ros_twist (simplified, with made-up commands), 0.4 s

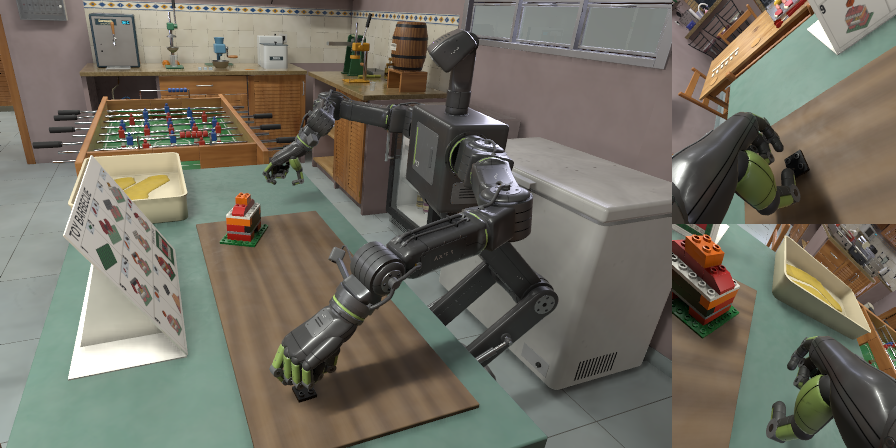R 487 -124 86, 0 -1 -100, 98 -19 1, 28, tips 16 17 107, 16 77 107, 6 44 74, -10 40 66, -21 39 60. L 523 648 38, 1 -1 -100, -97 -25 -1, 13, tips 18 -27 107, 17 -67 108, 6 -43 74, -10 -41 66, -21 -39 60. Base. Camera 606 1221 581, -19 -89 -42, -98 19 4

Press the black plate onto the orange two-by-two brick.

right_twist: {linear: {x: 0.000, y: 0.000, z: 0.000}, angular: {x: 0.00, y: 0.00, z: 0.00}}
right_gripper: {position: 0.028}
right_thumb: {thumb_x: 0.000, thumb_y: 0.000, thumb_z: 0.000}
right_index: {index_x: 0.000, index_y: 0.000, index_z: 0.000}
right_middle: {middle_x: 0.000, middle_y: 0.000, middle_z: 0.000}
right_ring: {ring_x: 0.000, ring_y: 0.000, ring_z: 0.000}
right_little: {little_x: 0.000, little_y: 0.000, little_z: 0.000}
left_twist: {linear: {x: 0.003, y: 0.001, z: -0.056}, angular: {x: 0.00, y: 0.00, z: 0.00}}
left_gripper: {position: 0.008}
left_thumb: {thumb_x: 0.000, thumb_y: -0.005, thumb_z: -0.003}
left_index: {index_x: 0.000, index_y: 0.007, index_z: -0.003}
left_middle: {middle_x: 0.000, middle_y: -0.002, middle_z: 0.000}
left_ring: {ring_x: 0.000, ring_y: 0.003, ring_z: 0.000}
left_little: {little_x: 0.000, little_y: 0.000, little_z: -0.003}
cmd_vel: {linear: {x: 0.000, y: 0.000}, angular: {z: 0.000}}
